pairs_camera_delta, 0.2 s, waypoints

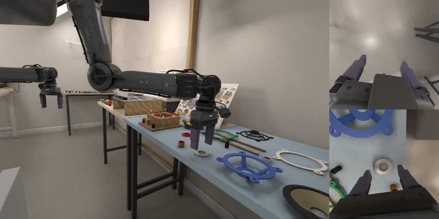R 136 123 546, -5 98 18, -80 7 -60, 70. L -720 -20 958, -4 98 18, 100 4 0, 94. Camera 1055, 4 -98 -18

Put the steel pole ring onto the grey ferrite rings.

R: position x=+1 y=+11 z=+2
